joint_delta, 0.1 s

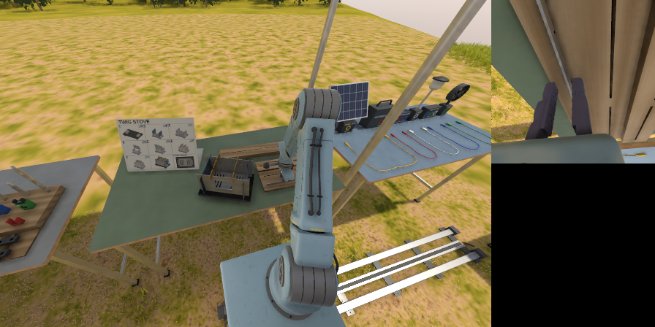R joints 21 44 0 112 -9 28 67, 506 -167 61, 0 -1 -100, 100 -4 0, 20. Torso joints 573. Base. Camera 17 164 742, 67 -18 -72, -26 -97 0

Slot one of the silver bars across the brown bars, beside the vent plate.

R497520496510510464511500 B500500500
